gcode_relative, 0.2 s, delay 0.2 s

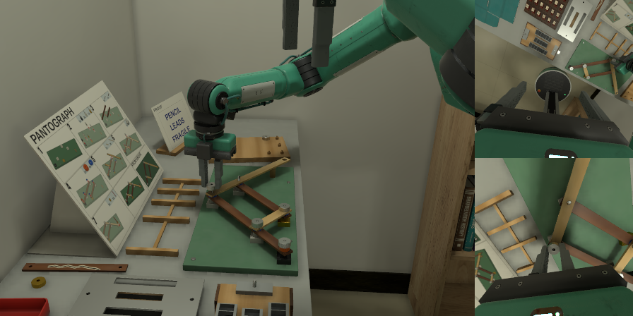R 567 -304 858, -1 -1 -100, -86 50 0, 23. L 493 74 1237, 0 0 -100, 0 -100 0, 110. Base. Camera 723 698 1361, -20 -90 -40, -98 21 0

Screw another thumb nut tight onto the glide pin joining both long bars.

T1 G91 G1 X-1.8 Y2.3 Z-0.7 A0.0 B0.0 C0.0 S0.0
T2 G91 G1 X0.1 Y-0.3 Z0.0
